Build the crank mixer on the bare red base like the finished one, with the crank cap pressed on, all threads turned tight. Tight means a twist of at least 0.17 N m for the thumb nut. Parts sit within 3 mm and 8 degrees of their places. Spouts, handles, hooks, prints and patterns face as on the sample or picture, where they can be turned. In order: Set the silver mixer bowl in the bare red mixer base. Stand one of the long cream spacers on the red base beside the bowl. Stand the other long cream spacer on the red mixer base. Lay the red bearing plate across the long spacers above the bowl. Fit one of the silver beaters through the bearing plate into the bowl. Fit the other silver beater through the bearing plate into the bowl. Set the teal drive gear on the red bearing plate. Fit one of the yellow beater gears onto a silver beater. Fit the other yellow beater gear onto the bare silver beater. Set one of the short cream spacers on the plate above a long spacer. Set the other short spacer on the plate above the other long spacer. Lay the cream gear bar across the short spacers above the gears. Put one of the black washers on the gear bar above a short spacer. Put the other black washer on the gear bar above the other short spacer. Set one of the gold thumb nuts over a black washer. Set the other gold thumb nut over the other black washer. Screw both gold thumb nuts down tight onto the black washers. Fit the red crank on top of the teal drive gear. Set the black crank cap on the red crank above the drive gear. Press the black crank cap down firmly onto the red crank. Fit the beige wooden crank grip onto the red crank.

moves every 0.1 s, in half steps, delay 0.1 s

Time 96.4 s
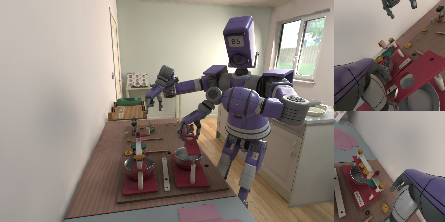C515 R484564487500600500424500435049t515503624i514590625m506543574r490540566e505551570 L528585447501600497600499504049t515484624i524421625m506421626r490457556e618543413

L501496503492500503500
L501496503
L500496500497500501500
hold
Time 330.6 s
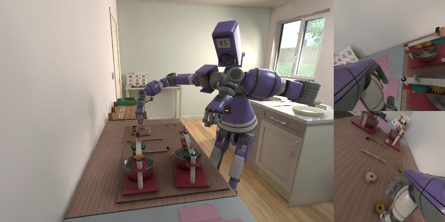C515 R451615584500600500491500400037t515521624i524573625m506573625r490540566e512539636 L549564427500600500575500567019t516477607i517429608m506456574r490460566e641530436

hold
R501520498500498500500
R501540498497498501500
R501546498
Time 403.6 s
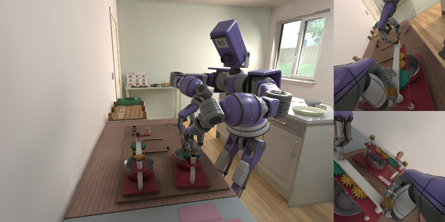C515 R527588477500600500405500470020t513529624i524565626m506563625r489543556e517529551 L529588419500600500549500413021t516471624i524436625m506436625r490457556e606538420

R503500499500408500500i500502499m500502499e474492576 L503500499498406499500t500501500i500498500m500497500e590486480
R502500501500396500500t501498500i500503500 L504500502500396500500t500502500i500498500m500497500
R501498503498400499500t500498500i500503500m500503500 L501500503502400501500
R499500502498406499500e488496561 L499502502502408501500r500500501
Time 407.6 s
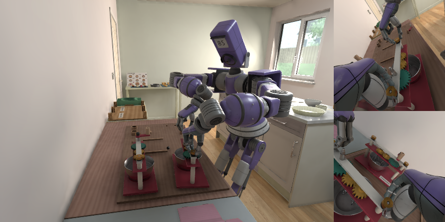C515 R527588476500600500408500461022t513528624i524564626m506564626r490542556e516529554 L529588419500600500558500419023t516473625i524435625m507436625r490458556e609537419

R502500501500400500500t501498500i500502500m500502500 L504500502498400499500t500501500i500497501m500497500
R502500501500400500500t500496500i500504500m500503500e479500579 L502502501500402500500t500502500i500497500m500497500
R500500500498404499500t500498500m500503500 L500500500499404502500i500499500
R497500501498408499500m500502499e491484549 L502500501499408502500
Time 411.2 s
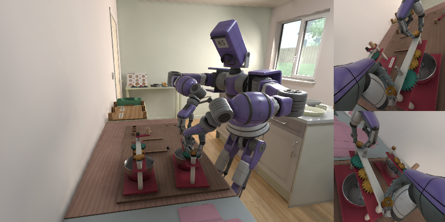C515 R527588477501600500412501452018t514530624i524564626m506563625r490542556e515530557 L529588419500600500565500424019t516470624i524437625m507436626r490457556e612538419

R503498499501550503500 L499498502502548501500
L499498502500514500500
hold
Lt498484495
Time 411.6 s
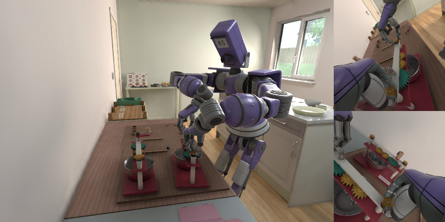C515 R527588477500600500404500472018t514530624i524564626m506563625r490542556e517529551 L529588419499600501548501412019t516470624i524437625m507436625r490457555e606538420

Rt502507498i499494498m500497499 Lt499492498i500503499m500504499
R501498498498496499500t499500500i500500501m500500501 L500498500500498500500t500499500i500500501m500500501
R501498498498472499500t500499500i500501500m500501500 L500498500498472499500t500501500i500499500m500499500
R501498498500432500500t500499500i500501500m500501500 L500500500499430497500t500501500i500498500m500499500
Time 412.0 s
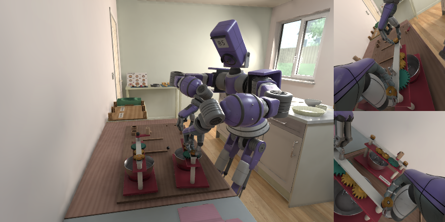C515 R527588476500600500406500466021t513528624i524565627m506564626r490542556e516529552 L529588419499600500553500415022t516472625i524436626m507435626r490457555e608538420

R502500501500402500500t501498500i500502499m500502499e474492581 L502500501499402497500t500501499i500498499m500498499
R501500503500398500500t501498500i500503500m500502500 L502500501500398500500t500502500i500497500m500497500
R499500502500404500500t500497500i500504500m500504500 L502500501499404502500t500502500m500498500e566480492
R499502502501406498500m500503500e491492556 L500502500499408502500i499500500
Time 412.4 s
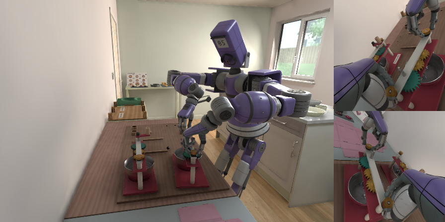C515 R527588477500600501448500414027t514526624i524568626m506568625r490542556e512528567 L529588419501600499595499467027t516474624i524432625m507432626r490457555e624536417

R499500502501410498500t500499500i500502500m500501500r500499502 L500500500502410501500t500501500i499500500m500499500r500502503
R497500501499412497500t501500500r500499505e497494525 L501500503502412501500r500501505
R496500498498416499500i500499499r500498506 L499498502500414500500i500499500m500499499r500501505
R496500498498418499500r500499506 L498500499499416502500r500501505
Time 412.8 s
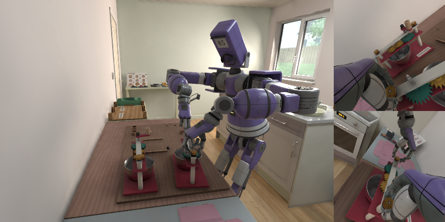C515 R527588477500600501508501400029t514525624i524570626m506569625r490541561e511527573 L529588420501600500596499528028t516474624i523432625m507431626r490458560e627534417

R498500499500416500500r500499504e501540480 L496500498499412502500t499501500r500501504
R498500499500410500500r500500503 L498500499500408500500r500501504
R500500500500402500500 L498500499498402499500
R500502500500392500500e520534418 L498502499498394499500
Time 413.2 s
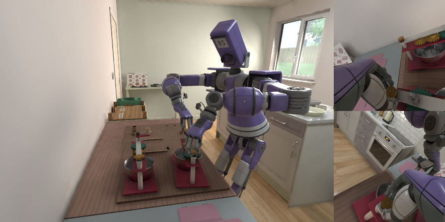C515 R527588477500600501565501424028t514525624i524569625m506569625r490540566e512536566 L529588419500600500560500580029t515475624i523432625m507431625r490459565e617534418

R501500498500384500500 L498500499498386499500
R501500498500380500500 L498498499501380498500r500500501e395504533
R503500499500388500500t501503500i500498500m501497500 L499500502501386498500t500497500i500502500m500502500e401498538
R501500498500430500500t501505500i500495500m501495500 L501500503499430497500t500495500i500504500m500504500
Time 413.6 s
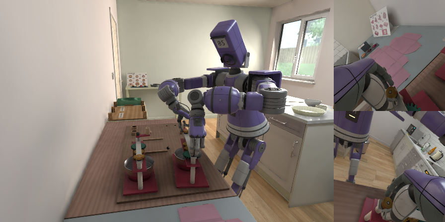C515 R527588476501600500599499486028t515525624i524569625m506569625r490540566e517539550 L529588419499600500494500600029t515475624i523432625m507431625r490459566e602536421

R500500500t500505500m500495500 Lm500504500e474488512
R499500502503496504500t499500500i500495500m500495500 L502500501500496500500t500499500i500504500m500504500
R499500502501506503500t500499500i500495500m500499500 L500498500500504500500t500501500i500499500m500505500e503484499
R500502500501544503500i500495500 L501500498500544500500t500497500i500501500m500501500e535486484
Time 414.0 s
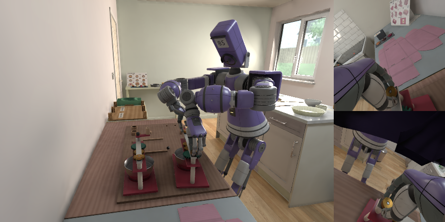C515 R527588476501600500600499505022t515526625i524563626m506564626r490540566e523538540 L529588419500600500474500596023t515473625i524435625m507436625r490459566e595533425

R497502501501588503500t501506499i499499500m500497499e451502594 L500500500501588498500t501490498i500503499m499502499r500500498
R498500504500614500500t501512497i498496498m500494498r500500498 L501502503501614498500t501487497i499505499m499503498r500500497
R499498502498618499500t501517495i498493497m499491496r500500497e458484617 L500500500502618501500t501487496i499506498m500504498
R500500500498612499500i499491497m499490496r500500497 L501500498502612501500t501487496i499507498m500506497r500500497
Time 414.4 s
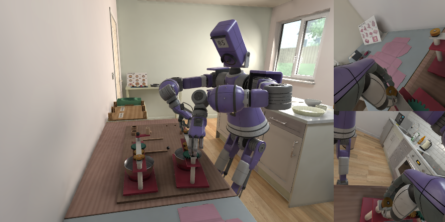C515 R527588477499600501581501441019t515529624i524563625m506564626r490540564e513538560 L529588419501600500541500591020t515470624i523435625m506436625r490459564e611532419

R500498500498608499500r500500497e482444578 L501498498501606503500t501486496i499508498r500500497
R500498500498594499500r500500497 L501500498501592503500m500506498r500500497
R500498500498584499500r500500497e500424527 L500498500502582501500t500486496r500500497
R502498501498578499500r500501497 L500500500502578501500
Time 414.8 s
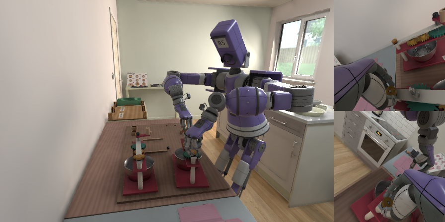C515 R527588476500600501525501403018t515529624i525562625m506562625r490540560e511525571 L529588419501600500589500545019t516469624i524435625m506436625r490459560e625533417

R504498502500576500500e504466502 L501500498502576501500t500487496r500499497
R504500502500580500500r500501498e499516497 L501500498500582500500
R502500501498584499500e495556487 L501500498500584500500
R500498500498590499500t503514496r500501498e500552469 L501500498500588500500r500499499
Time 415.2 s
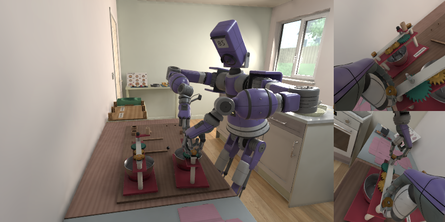C515 R527588477500600500471500404018t514530624i525562625m506563626r490542557e511525571 L529588419500600500600500490019t515470624i524436625m506436625r490458557e627533417

R503498499500592500500 L498500499500590500500
R503498499500598500500 L498498499500598500500
R503498499500608500500 L500500500502608501500
R503498499500602500500t501510497i498494498m500493497r500501500e530504412 L500498500502602501500t500490497i499505498m500504498
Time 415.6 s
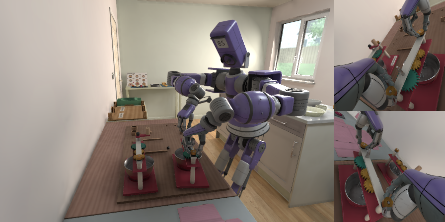C515 R527588477500600499417500444018t514530624i525562625m506563626r490542556e514530558 L529588419500600500572500430019t516470624i524436625m506436625r490458556e615537418

R503498499502566501500t500503499i499498499m500498499r500501500 L499498502500566500500t500497500i500502500m500501500
R502498501502514501500t501500500i500501500m500501500r500499500 L499498502498514499500t500501500i500499500m500499500
R504498502503454499500t501499500i501502500m500501500r500499500 L502500501499454497500t499501500i500499500m500498500
R502500501501412498500t501499500i500502500m500502500e475496574 L502500501499412497500t499501500i500498500m500498500
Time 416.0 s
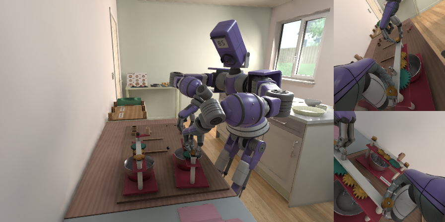C515 R527588476500600499406499465021t514528624i525564625m505565626r490542556e516530552 L529588419499600500554500416022t516472625i524434626m506435625r490458556e607537420

R501500503500398500500t500498500i500502500m500502500 L502500501500398500500t500502500i500497500m500497500
R501500503500402500500t500497500i500504500m500503499 L502500501499400502500m500498500
R499500502500406500500i500503500e487498563 L502502501500404500500i500499500
R497502501501410498500t501499500i500503500r500499504e493484546 L501500503500410500500r500501504
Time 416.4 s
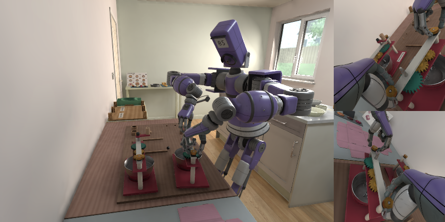C515 R527588477499600500458500409027t514525624i525567625m505568625r490542556e511529569 L529588419501600499597499478027t515474625i524432625m506432625r490458556e625535417

R497500501501412498500i499501500m501501500r500499505 L499500502500412500500t500501500m500499500r500502506
R497500501501414498500r500500506 L499498502499414502500r500502506
R496500500499418497500r500499506 L500500500499416502500r500501505
R496500498498418499500e500530487 L498498499499416502500r500500504
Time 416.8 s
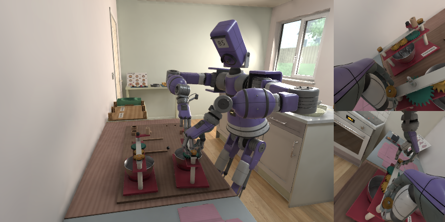C515 R527588477500600501517501401028t515525624i524569625m506569625r490541563e511530573 L529588419500600500593500537028t515475625i524432625m506432625r490460563e626534417

R499500497500412500500 L496500498500412500500
R501500498500404500500r500500501 L498500499500404500500
R503502499500394500500e518538427 L497500501500396500500e418496513
R500502500500388500500 L498500499498388499500
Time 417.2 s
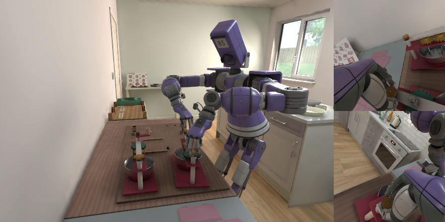C515 R527588477500600500573500432028t515525624i524569625m506569625r490540566e512538563 L529588419500600501551500586028t515475625i524432625m506431625r490460566e615534418

R500500500500382500500 L498498499498382499500
R501502498500380500500t500499500e555498375 L499502502501380498500t500499500i500501500e395506537
R501498498500410500500t500504500i500495500m500495500 L499502502499410497500t500494500i500505500m500504500
Li500505500e460492518
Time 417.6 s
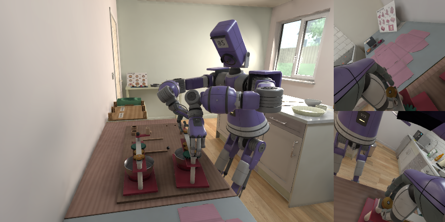C515 R527588476501600499600499502027t515526624i524567625m506568625r490540566e522539541 L528588419499600500477500597025t515473625i524433626m506432625r490460566e596535424

R499500502501490503500i500495500m500495500 L502500501501490498500t500495500i500506500m500504501
R501500503501498503500t500499500i500495500m500495500 L502498501500498500500t500500499i500506500m500504501
R500502500501526503500t500501500i500499500m500499500 L502502501500526500500t500497499i499502499m500501499e521482490
R498502499501572503500t501508499i499498499m500498499r500500499 L502502501500572500500t500490497i499504498m500503497r500500499
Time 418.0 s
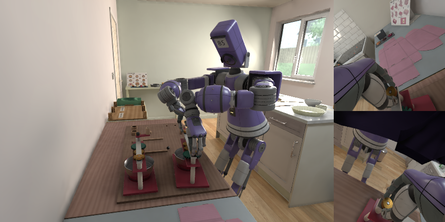C515 R527588476501600500600499506022t515526624i524563626m506563626r490540566e523538540 L529588419500600499473501596021t516472625i525437626m506435626r490460566e594534425

R496500503500608500500t501515497i499496498m500496498r500500497e447502612 L502500501503606499500t501484496i498505498m500505497r500500497
R498498504500620500500t501516495i499492497m500493497 L502500501501618498500t501482495i499507498m500506498
R502498501500616500500t502514496r500500497e465476608 L503500499500616500500i499508498m500507498r500500497
R502500501498608499500m499491496r500500497e476460589 L503500499502610501500t500484495r500500497
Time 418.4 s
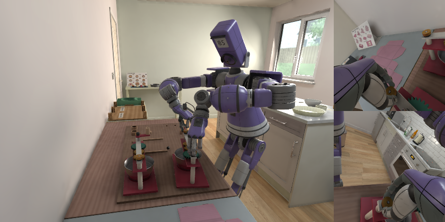C515 R527588476499600501572502431019t514530624i524563625m507564625r490540563e513537563 L529588420501600500552500585018t516469624i524437625m506435625r490460563e614531418

R502498501498600499500e487436563 L502500496502600501500r500500497
R502498501498588499500i498493498r500500497 L502500496501588503500r500500497
R502498501498578499500m500493497 L501500498501578503500
R504498502498576499500r500501497e505452507 L501500498502576501500r500499497
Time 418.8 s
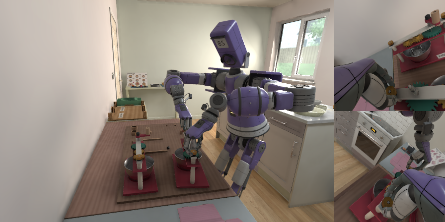C515 R527588477500600501524501403019t514530624i524563625m506564625r490540559e511528571 L529588420500600500590500543018t516469624i524437626m506435625r490459559e624532417

R504500500498578499500e502494501 L501500498500580500500
R504500500500584500500e497538492 L501500498500584500500
R503498499497592501500t503513496i499492498m500492497r500501499e499546475 L500500496502590501500r499499499
R503498499499594502500 L499500497502594501500
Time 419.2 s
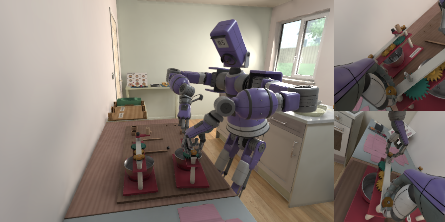C515 R527588477501600501460501408019t514530624i524564625m506564625r490542557e511528570 L529588419501600500598499480018t516469624i524437626m506435625r490458557e626533417

R503498499499594502500 L499500497502594501500e444532506
R504498497500604500500r500501499 L499500497502602501500
R502498496500610500500e531504406 L498500499502608501500
R504498497499580502500 L498500499502582501500
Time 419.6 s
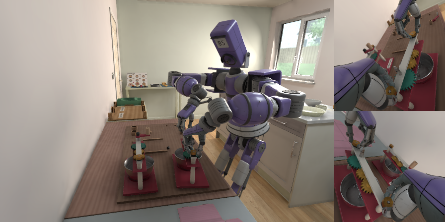C515 R527588477501600500415501448019t514530624i524563625m506564625r490543556e513529560 L529588419500600500569500428018t516469624i524437626m507435625r489458556e616537418

R503498499501538503500 L497498501
L499498502500508500500
R503498499
Rt503511497i499493498m500493497 Lt499487497i498507498m499506498r500499500
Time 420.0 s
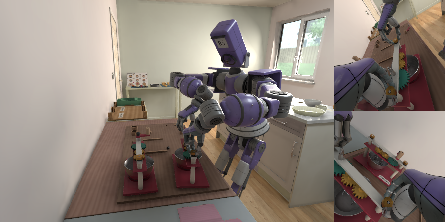C515 R527588477500600500404500472019t515530624i524563625m506564625r490543556e517530551 L529588419499600500548501412018t516470624i524437626m506436625r489458556e606538420

R503498499500498500500t501505499i499497499m500497499 L497500501t499494499i499503499m500503499
R501498498500492500500t500499500i500501500m500501500 L497500501500494500500t500500499i500499500m500499500r500501500
R500498500500460500500i500501500m500501500 L498500499498460499500t500501500r500501500
R500500500500420500500t500498500i500501500m500501500 L498500499498418499500t500501500i500498500m500498500
R499500502500400500500t500498500i500502500m500502500e471494586 L502500501500398500500t500501500i500498500m500497500
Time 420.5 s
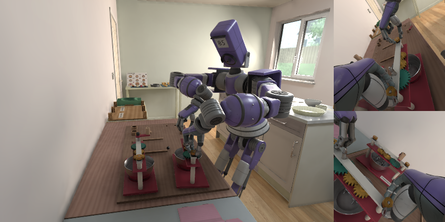C515 R527588476500600500410500455022t515528624i524564625m506566625r490543556e514530557 L529588419500600499562499422023t517472625i524435626m506434625r489458556e613538418

R498500504498398499500t499498500i500503500 L501500503502398501500t500503500i500497500m500496500e580482488
R499498502498404499500 L500500500500404500500i500497500m500498500
R499498502500408500500e492488552 L499498502499410502500i500497500r500500502
R497502501501408498500t500499500i500501500m500501500r500498504 L501504503500410500500t499500500r500501505
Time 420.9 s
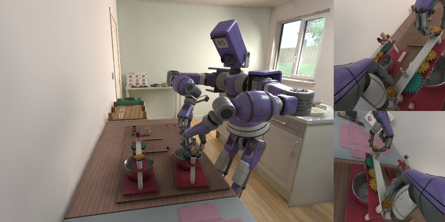C515 R527588477500600500452500412026t514526624i524567625m506568625r490543556e512528569 L529588419501600499596499473028t516474625i524432626m506431625r489458556e624535417

R496498498498412499500r500497506 L500500500502414501500t499500500r501502506
R496500498498416499500r500497507 L498498499502414501500i499500500r501501506
R498500499498420499500r500499506e500524491 L498498499499416502500r500501505
R498500499500414500500 L498498499497414501500r500500503
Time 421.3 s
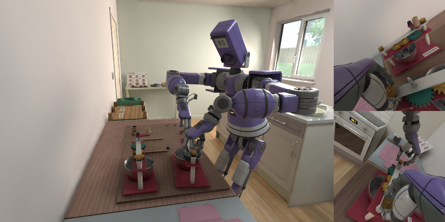C515 R527588477500600501513501401028t514525624i524568626m506569626r490540561e511529573 L529588420501600501594499533029t516475625i524431626m506431625r490460563e627534417

R498500499500406500500r500501502 L498500499498406499500
R500502500498398499500e514540436 L498500499500400500500
R500500500498390499500r500500501 L498500499500390500500
R501498498500384500500 L498500499498384499500
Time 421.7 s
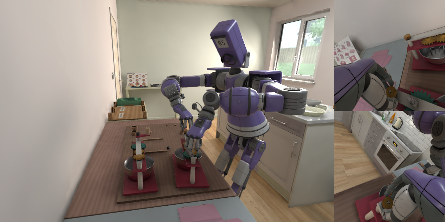C515 R526588477500600500576500435028t514525624i524568626m506569626r490540565e513538560 L529588419499600500548500588029t515475625i523431626m506431625r490460566e611535419

R502500496502380501500 L499502502499380497500e391506536
R501500498500398500500t501503501i499495500m500495500 L499500502499398497500t500495500i500506500m500504500e409494535
R500500500500442500500t501504501i499494500 L502500501499442497500t500494500m500505500
R499498502501482503500t501505500i500494500m500494500 Lt500494500i500507500m500505500e482486509
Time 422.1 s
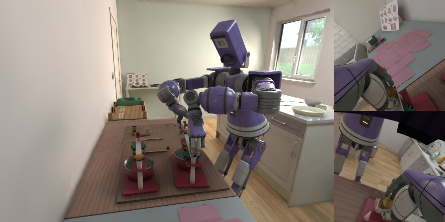C515 R527588476502600500600498504024t515527625i524566626m506566626r490540566e522539540 L528588419500600500476500597024t515473625i524434626m506433625r490460566e595535425

Rt500506500i500499500m500494500 L501502503501496498500t500499500i500502500m500501500
R500500500501512503500t500503499i500497499m500499499 L499500502500510500500t500494498i499505498m500502499e506486496
R498502499501544503500t501509497i499495498m500497498r500500499e472500548 L500502500500546500500t501487496i499508497m500505498r500500497e535488484
R499502502500576500500t502514496i499492498m500495497r500500497 L500500500500578500500t501483495i499510497m500507497
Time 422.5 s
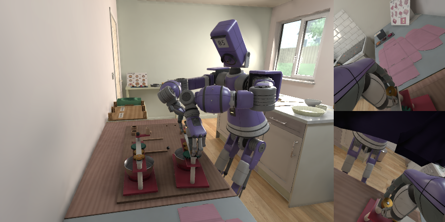C515 R527588476500600500600500501020t515528625i524564626m506563626r490540566e520539544 L529588419500600499478501598021t515471625i524436626m506435625r490460566e597533423

R499500502500590500500t502514496 L502500501502588501500r500500497
R499500502500592500500t503515496i498491497m500493497r500500497e464494596 L500500500502590501500r500500497
R499500502500594500500t504516495i498490497r500500497 L500500500500592500500t502484495
R501498503498580499500r500500497 L500500500500580500500i498509497r500500497
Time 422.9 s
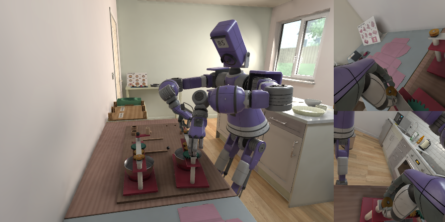C515 R527588476499600501582501443018t514530624i524564626m506563625r490540562e513537562 L529588419500600500539500592019t515470624i524437626m506436625r490460561e613532418

R501498503496546498500r500500497 L500500500500546500500
Rr500501497 Lt500484495r500499497
hold
hold
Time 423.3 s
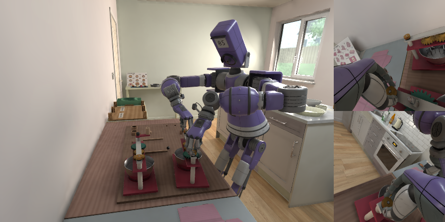C515 R527588477500600500562500422018t514530624i524564626m506563625r490541558e512537567 L529588419500600499564500577019t517470624i524437625m506437625r490459558e618533418

R502500501502538501500t505516496r500501498e497472521 L500500500502536501500t499484495r500499499
R502500501502572501500 L500500500502572501500
R502498501500584500500 L500500500500584500500
R502500501498580499500r499502499 L500500500500578500500r500499499
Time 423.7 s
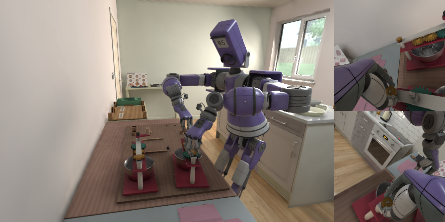C515 R527588477500600501535501406018t514530624i524564626m506563625r490542556e511529572 L529588419500600500584500554018t517470624i524437625m506437624r490458557e625533417

R504500502498580499500e501474507 L500500500500580500500
R504500502500580500500e499510497 L501500498500582500500t496485495m500507498
R503500499500570500500 L500500496501570503500
R503498499499538502500 L500498496501538503500
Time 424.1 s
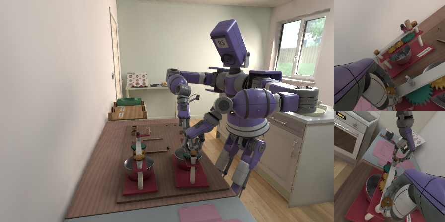C515 R527588477500600501487501401018t515531624i524564626m506563625r489544555e511527573 L529588420500600500600500507017t520469624i524438625m506437625r490457556e627534417

R503498499499512502500 L500498496500512500500t491486495
hold
hold
R503500499500498500500t502509498i499494499m500496499 L501500494500498500500t494492498i500503499m500503499
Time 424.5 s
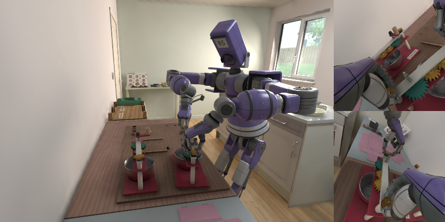C515 R527588477500600500470500405018t515530624i524564626m506563625r489544555e511528571 L529588420499600500600501490016t521469624i524440625m506437625r490457556e627534417

R503500499500496500500t500501500i500499500m500499500 L503500495498496499500t499499500i500501500m500501500
Rt500499500i500501500m500501500 Lt500501500i500499500m500499500
R503500499500494500500t500499500i500501500m500501500 L502500496499494497500t499501500i500498500m500498500
R503500499501470498500t501498500i500502500m500502500 L502500496501470498500t499502500i499498500m500498500
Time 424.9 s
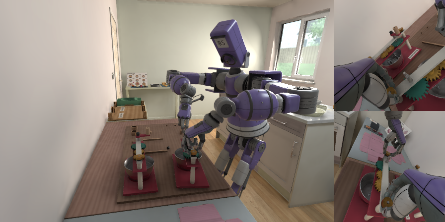C515 R527588477500600500471500404021t514528625i524566626m506564626r489544555e511528572 L529588420499600500600501492019t523470624i524438625m506436625r490457556e627534417

R500500500501448498500t501498500i500503500m500502500 L501502498501448498500t499502500i499498500m500497500
R497500501500460500500t501494499i500505499m500506499r500498503 L500500500500458500500t496505500i499494500m500496500r500501503
Rt500496499m500506499r501497506 L500500500t495505500i500493500m500496500r500502506
R501500498500496500500i500502500m500503500r501497506 Lt495503500i500496500r500503507
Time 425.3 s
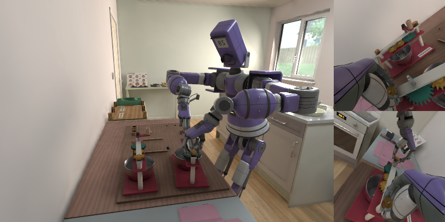C515 R527588477500600500497500400030t515524624i524570626m506569625r489542557e511528573 L529588419500600500598500518027t520474624i523432625m506432625r490458557e627534417

R501500498r500499506 Lr500501506
Rm500499500r500500505 Lt498500500r500500504
Rt500502501i499496500m500498500 Lt498497500i500502500m500503500r500500503
Rt500503500i499493499m500495500r500500502 L503500499t499495500i500504500m500505500
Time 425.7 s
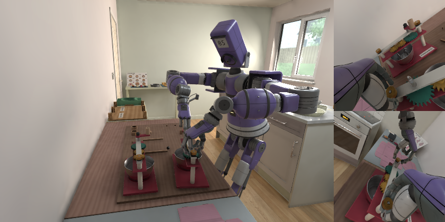C515 R527588477501600500498500400032t515523624i524571626m506571625r490540565e511528573 L529588419500600500598500518031t516476624i523430625m506430625r490460565e627534417

R501500498t500504500i500493499 Li500504500
Rt500504500i500494500m500495500 Lt500496500i500504500m500505500
Rt500504500i500495500m500495500 Lt500496500i500504500m500505500
Rt500499500i500495500m500495500 Lt499500500i501500500m500501500
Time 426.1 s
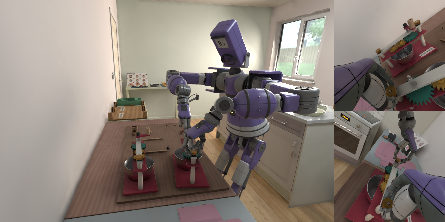C515 R527588476500600500498500400022t515527624i524563626m506565625r490540566e511528573 L529588419500600500598500518022t515472625i523434625m506435626r490460566e628534417

R500500500500504500500t500504499i500497499m500498499 L500500500500504500500t500491497i500504499m500504498r500500499
R499500502500520500500t501515496i499493497m500494497r500500498 L502500501500520500500t502481494i499508497m500508496r500500497
R499500502500538500500t502524492i498490496m499490495r500500497 L502500501500536500500t503475491i498512496m500512495
R499500502499548502500t503525492i497488496m499488495r500500497 L500500500500546500500r500500497e496496500
